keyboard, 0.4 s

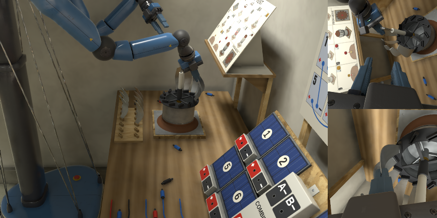R 177 614 1397, 40 89 24, -87 45 -21, 0. L 14 444 1585, 55 59 -59, -50 80 33, 38. Base. Camera 893, 2 49 87, 100 -4 0

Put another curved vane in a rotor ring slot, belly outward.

R> z15
